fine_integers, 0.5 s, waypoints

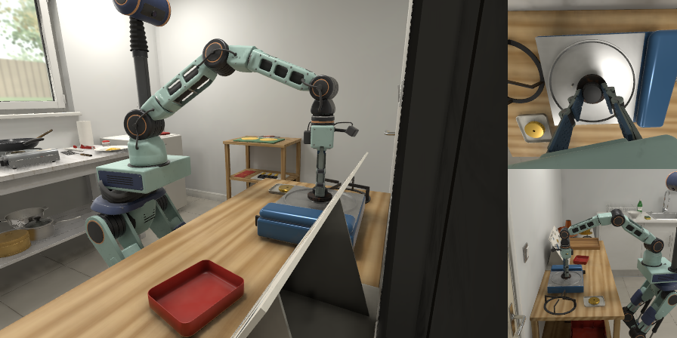R 655 4 107, 0 0 -100, 13 -99 0, 42. Base. Camera 753 -789 354, -35 91 -24, 93 36 -2
65514,419,10699,31328,2102,27,4243,0,0,0

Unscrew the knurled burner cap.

65516,516,10802,26598,16624,4,3331,-5,-4,1
